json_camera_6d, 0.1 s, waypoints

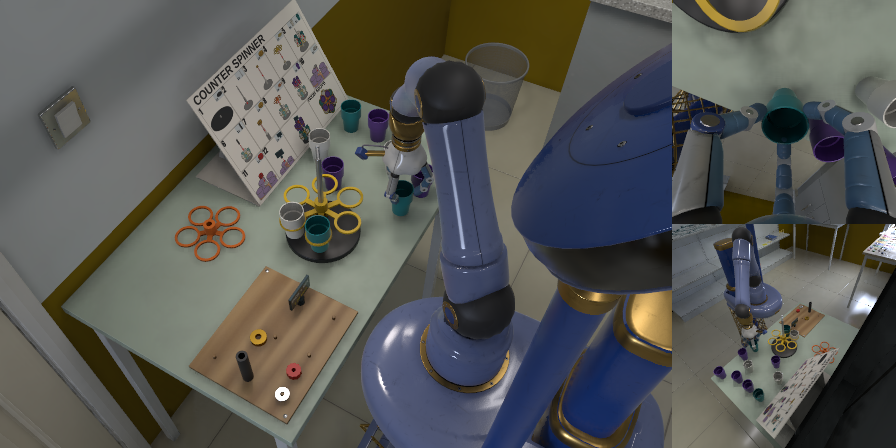R 146 -76 1405, 3 60 80, 54 -68 50, 46, tips 0 -30 146, 28 16 146, -27 16 146. Base. Camera 1156, -2 -61 -79
{"arm": {"position": [0.146, -0.076, 1.405], "rotation": [-0.842, -0.417, 0.344, 0.539, -0.680, 0.497], "gripper": 0.046, "thumb": [0.000, -0.030, 0.146], "index": [0.028, 0.016, 0.146], "middle": [-0.027, 0.016, 0.146]}, "base": [0.000, 0.000, 0.000]}

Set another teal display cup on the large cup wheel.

{"arm": {"position": [0.114, -0.116, 1.375], "rotation": [-0.843, -0.414, 0.343, 0.536, -0.681, 0.498], "gripper": 0.031, "thumb": [0.000, -0.022, 0.144], "index": [0.018, 0.010, 0.143], "middle": [-0.018, 0.010, 0.143]}, "base": [0.000, 0.000, 0.000]}
